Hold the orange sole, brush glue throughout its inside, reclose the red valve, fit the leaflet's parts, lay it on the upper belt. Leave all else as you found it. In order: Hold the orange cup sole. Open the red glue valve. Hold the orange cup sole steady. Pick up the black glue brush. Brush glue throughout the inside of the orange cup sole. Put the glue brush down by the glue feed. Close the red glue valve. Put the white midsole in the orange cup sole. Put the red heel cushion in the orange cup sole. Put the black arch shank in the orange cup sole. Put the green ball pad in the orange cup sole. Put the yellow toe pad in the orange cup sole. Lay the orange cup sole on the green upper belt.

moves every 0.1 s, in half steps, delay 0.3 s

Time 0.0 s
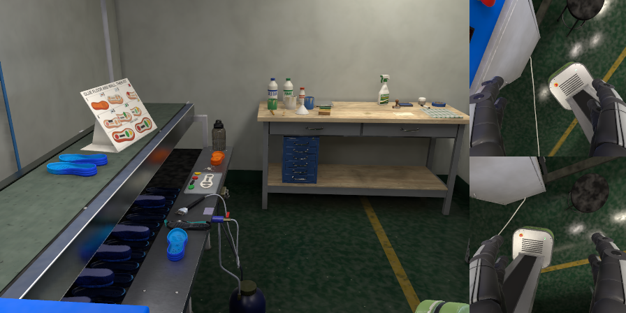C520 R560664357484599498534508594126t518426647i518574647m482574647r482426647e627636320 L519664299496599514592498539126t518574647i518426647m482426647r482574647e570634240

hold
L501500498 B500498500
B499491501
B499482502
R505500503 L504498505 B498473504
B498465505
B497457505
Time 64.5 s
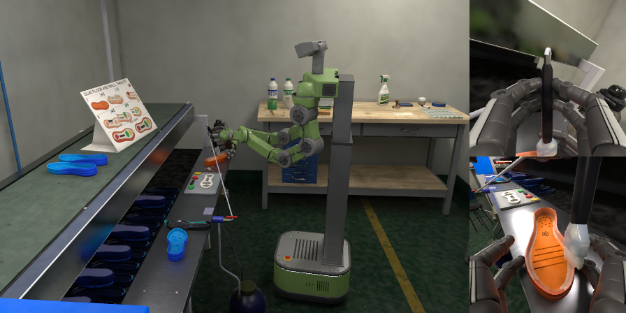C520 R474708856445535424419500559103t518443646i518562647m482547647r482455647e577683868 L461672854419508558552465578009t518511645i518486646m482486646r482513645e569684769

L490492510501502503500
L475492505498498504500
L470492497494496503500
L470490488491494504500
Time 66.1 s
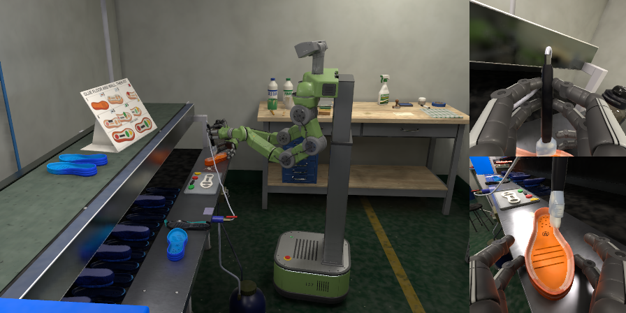C520 R475708857445535424419500559103t518443646i518562647m482547647r482455647e577683868 L459665843419508558555476580009t518511645i518486646m482486646r482513645e571683765

hold
L489498474495502504500
L479502455492506507500
L482516458493506505500
L489530478
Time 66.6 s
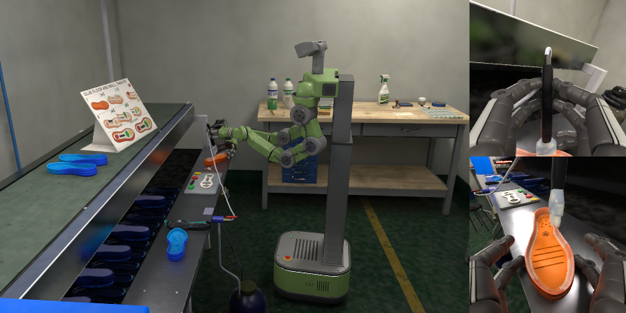C520 R475708857445535424419500559103t518443646i518562647m482547647r482455647e577683868 L459665843419508558555477580009t518511645i518486646m482486646r482513645e571683765

L484526491496502503500
L473514495495502504500
L472500489491504509500
L479498480485506510500
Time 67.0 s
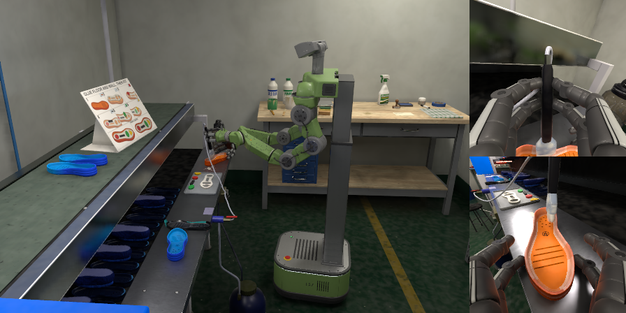C520 R475708857445535424419500559103t518443646i518562647m482547647r482455647e577683868 L455669836421508560558482579009t518512645i518486646m482486646r482513645e571684763

L491496470486508508500
L505498466491510504500
L513498473495508502500
L513498484496506498500
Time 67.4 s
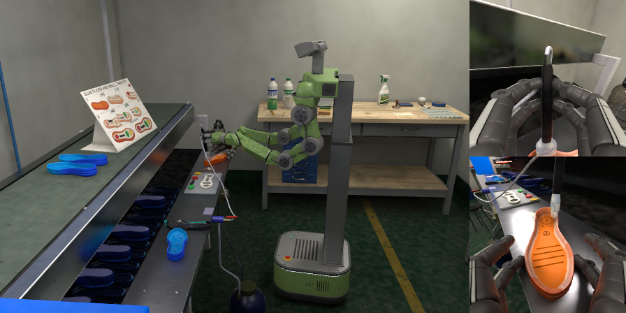C520 R474708857445535424419500559103t518443646i518562647m482547647r482455647e577683868 L450670833422509562562492578009t518512645i518486646m482486646r482513645e567685764

L500496504500500500500
L487498520504494502500
L489500528507490499500
L500500530512490495500
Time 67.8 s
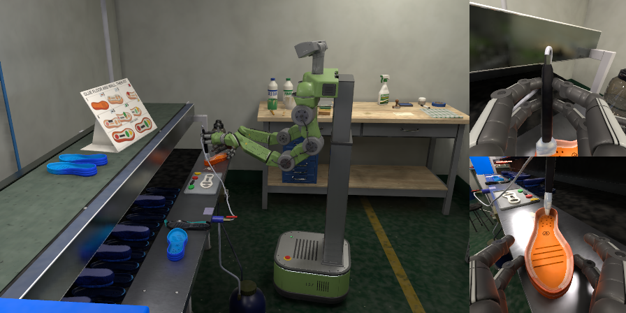C520 R475708857445535424419500559103t518443646i518562647m482547647r482456647e577683868 L452670829425511566566494575009t518512645i518486646m482486646r482513645e568686762

L514500528514490492500
L522500523513494493500
L508498507503498499500
L489498487493502505500
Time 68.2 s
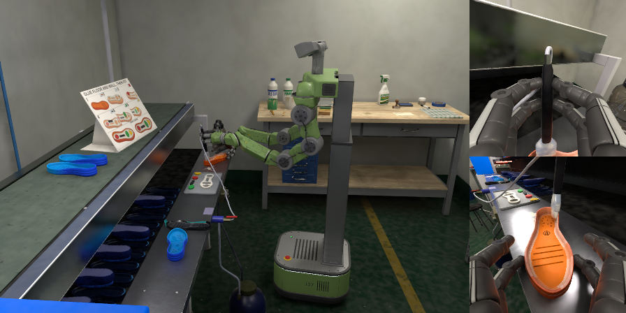C520 R474708857445535424419500559103t518443646i518562647m482547647r482456647e577683868 L450670835422508561561489579009t518512645i518486646m482486646r482513645e566685764

L481496476489506508500
L487496474486510508500
L500496470490512506500
L512496470495510502500
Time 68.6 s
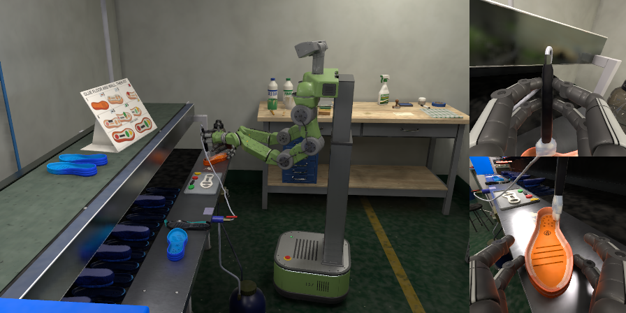C520 R475708857445535424419500559103t518443646i518562647m482547647r482456647e577683868 L450671835421508561560489579009t518512645i518486646m482486646r482513645e567684765

L522498485497506496500
L524498502497504496500
L517498507
hold
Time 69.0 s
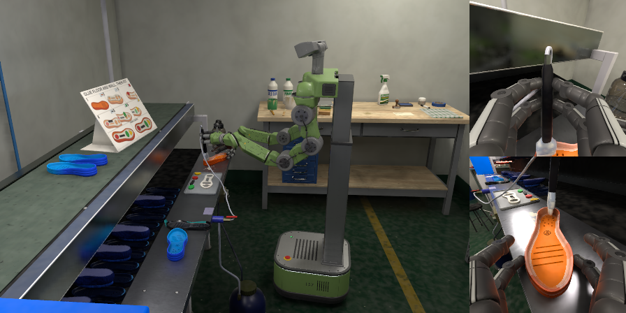C520 R475708857445535424419500559103t518443646i518562647m482546647r482456647e577683868 L450670830425510566566495575009t518512645i518486646m482486646r482513645e566685763

hold
hold
hold
L488498498501506503500
L476498494503512504500
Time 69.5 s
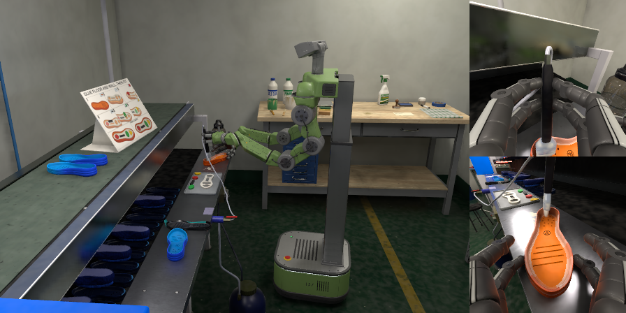C520 R475708857445535424419500559103t518443646i518562647m482546647r482456647e577683868 L453670831426512566566495575009t518512645i518486646m482486646r482513645e568685762

L489498487502512501500
L514500483499508497500
L533498486501506494500
L537498495507504492500
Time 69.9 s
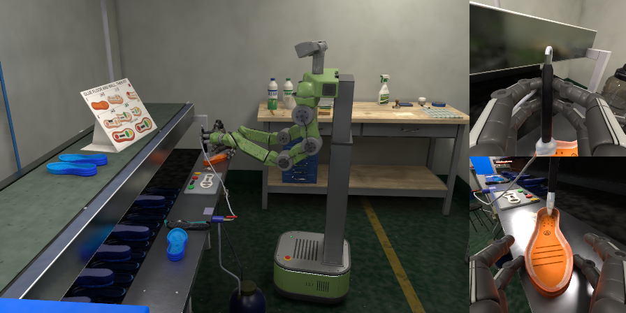C520 R475708857445535424419500559103t518443646i518562647m482546647r482456647e577683868 L450670830430510570570495571009t518512645i518486646m482486646r482513645e565685763

L534500509513502489500
L531502522514502487500
Rm500497500 L529500530513502489500
L528500531508502493500
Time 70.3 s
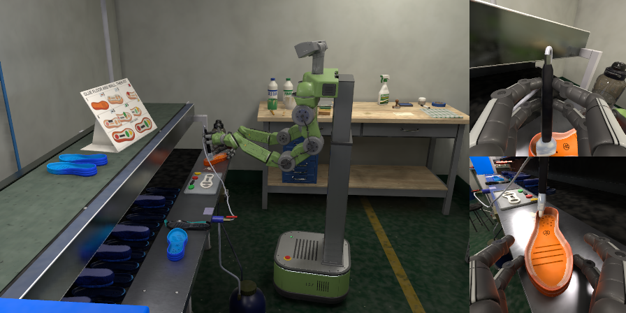C520 R475708857445535424419500559103t518443646i518562647m482546647r482456647e577683868 L456670829433511573572489568009t518512645i518486646m482486646r482513645e568686761

L519500519
L505500503
L492498482497500501500
L481496467495500504500
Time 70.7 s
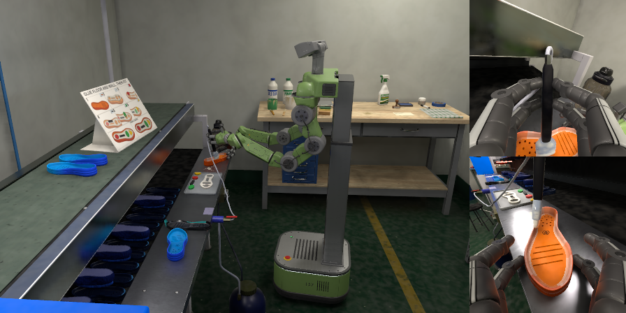C520 R475708857445535424419500559103t518443646i518562647m482546647r482455647e577683868 L461671835434510575572479566009t518512645i518487645m482486646r482513645e571686761

L478496465489500508500
L477496471485500510500
L473494483484498512500
L468498492489496512500
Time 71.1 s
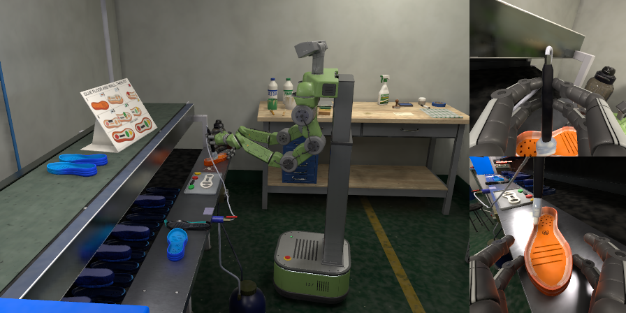C520 R475708857445535424419500559103t518443646i518562647m482545647r482455647e577683868 L459671831434510574572482567009t518512645i518487645m482486646r482513646e571686761

L472496501495496509500
L484498505
L505498498
L524498493499502497500
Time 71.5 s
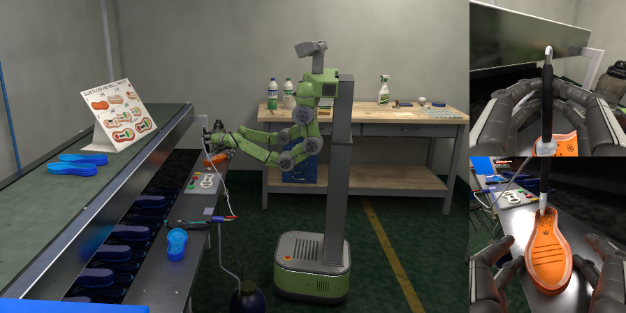C520 R475708857445535424419500559103t518443646i518562647m482545647r482455647e577683868 L453670828432511572572494569009t518512645i518487645m482486646r482513646e567686761

L535498494505502491500
L538500502511502488500
L534502516514502487500
L528502529513502489500
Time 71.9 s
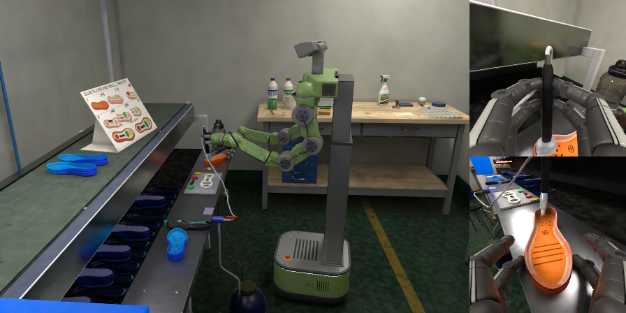C520 R475708857445535424419500559103t518443646i518562647m482545647r482455647e577683868 L454670828432512573572493569009t518512645i518487645m482486646r482513646e567686761

L527500535511502492500
L527498535510502494500
L512486532
L492472523
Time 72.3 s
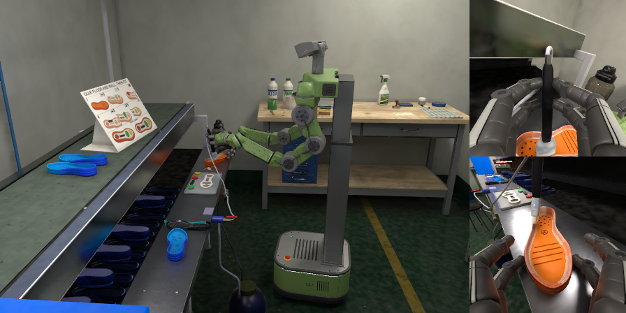C520 R475708857445535424419500559103t518443646i518562647m482545647r482455647e577683868 L460671832434511574572481567009t518512645i518487645m482486646r482513646e571686760

L469462499498496504500
L454464472494490506500
L450470462492488507500
L457480465492490507500
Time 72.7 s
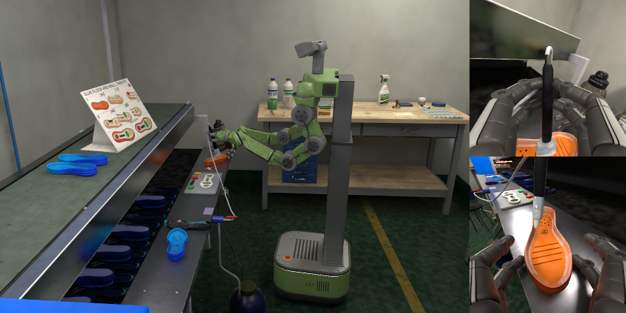C520 R475708857445535424419500559103t518443646i518562647m482545647r482455647e577683868 L461667838434509575572477566009t518512645i518487645m482486646r482513645e571685762

L476488478
L491496491
hold
hold
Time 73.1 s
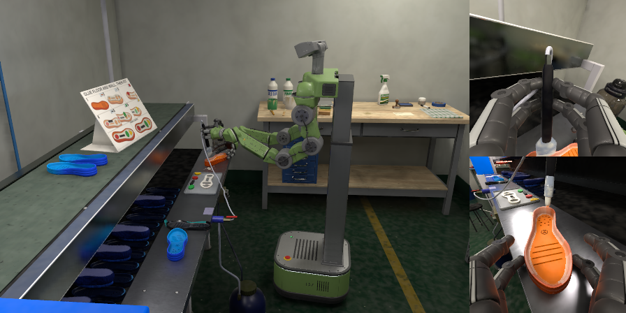C520 R475708857445535424419500559103t518443646i518562647m482545647r482455647e577683868 L451662831429510570568484572009t518512645i518487645m482486646r482513645e565683763

L514502521505494498500
L526508544513490493500
L540512565517488489500
L542514573517488489500
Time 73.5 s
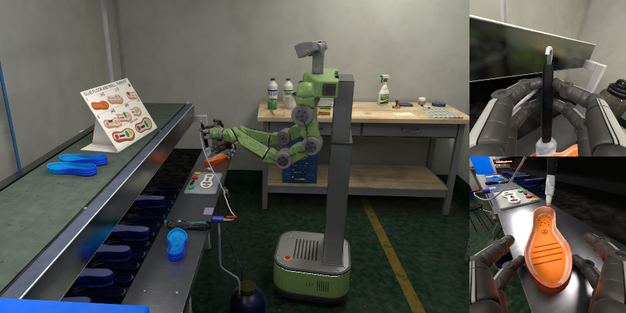C520 R475708857445535424419500559103t518443646i518562647m482545647r482455647e577683868 L451662831428510569567484572009t518512645i518487645m482486646r482513645e564682763

L544516578517488489500
L540518572517488489500
L529524552513492493500
L512530529
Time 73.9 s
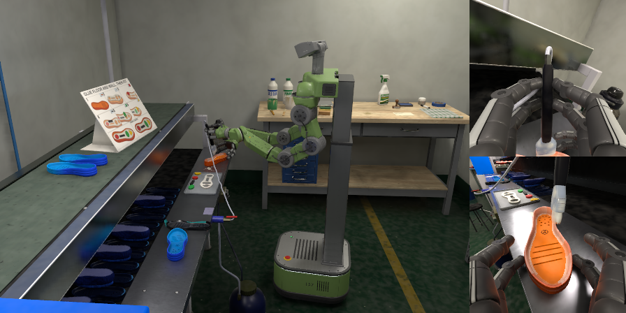C520 R475708857445535424419500559103t518443646i518562647m482545647r482455647e577683868 L458665844423508564559471575009t518512645i518487645m482486646r482513645e569682765

L491522513499498502500
L477508501494496503500
L475496484489494503500
L480496473488494505500
